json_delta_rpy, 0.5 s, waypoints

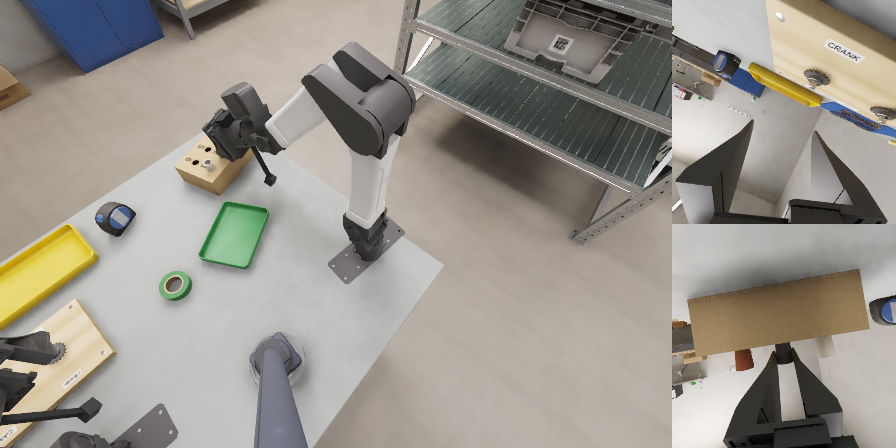R 476 -190 927, 82 37 -44, -42 91 -2, 21. L 271 296 956, 92 -4 -39, -7 96 -26, 75. Camera -111 -45 1479, 37 -34 -87, -67 -74 0

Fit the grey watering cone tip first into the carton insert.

{"right": {"position": {"x": 1.7, "y": 0.0, "z": 1.6}, "rotation": {"roll": 0.0, "pitch": -0.6, "yaw": -0.2}, "grip": 0.52}, "left": {"position": {"x": 0.0, "y": -0.1, "z": 0.0}}}
